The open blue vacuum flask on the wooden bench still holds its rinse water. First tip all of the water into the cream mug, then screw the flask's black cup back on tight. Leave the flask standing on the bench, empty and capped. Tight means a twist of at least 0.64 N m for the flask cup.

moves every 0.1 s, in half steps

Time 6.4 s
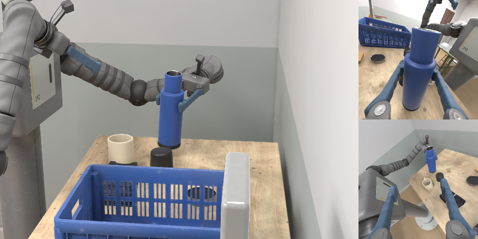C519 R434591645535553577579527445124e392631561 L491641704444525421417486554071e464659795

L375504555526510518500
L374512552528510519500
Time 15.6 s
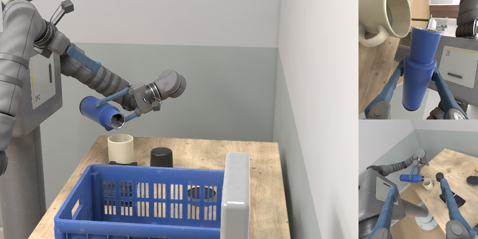C519 R434591645535553577579527445124e392631561 L438656714413536467464407494071e456665800

L498510503460500480500e473516525
L499500502460500480500
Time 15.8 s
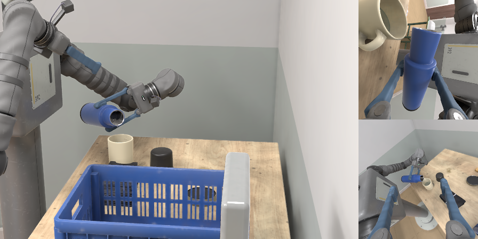C519 R434591645535553577579527445124e392631561 L438657714415537463458409505071e454667803

L499494502461500478500
L499488504461500478500
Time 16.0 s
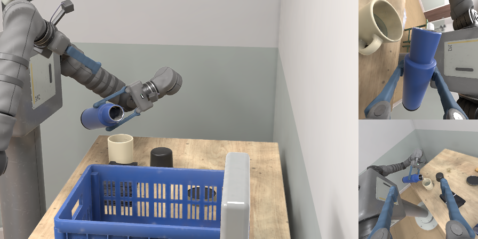C519 R434591645535553577579527445124e392631561 L438657714418538458452413515071e452667805

R502500501 L500484507459500479500
R512506508494498501500 L505482513459500479500
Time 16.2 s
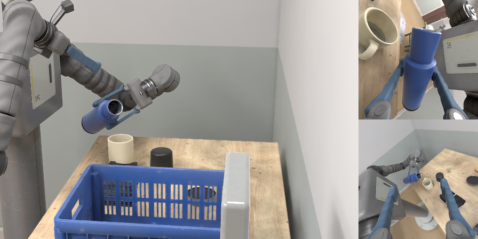C519 R434591645535553577579527445124e392631561 L438655715420538454447419526071e450668807

R526512518489498502500 L514480515459500479500
R546522532482496502500 L529476515460500480500
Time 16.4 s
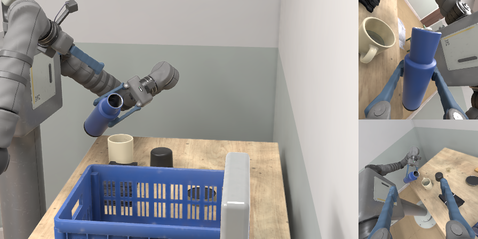C519 R437593647534556575580525445124e394629561 L439654716423537449442427535071e448668810

R561530545476494503500 L545472512460500480500
R579542554468492505500 L564468505460500480500e508492503
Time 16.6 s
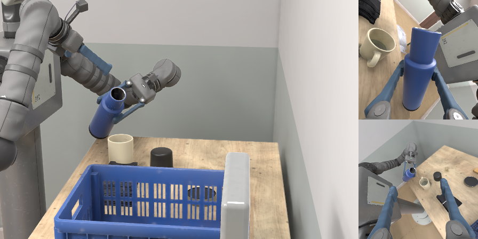C519 R442595651532562572581522445124e398625562 L443651717425536445437435543071e447667811

R589550561464492507500 L578466500459500479500e517490492
R591558565461492507500 L594464490460500477500e530484482
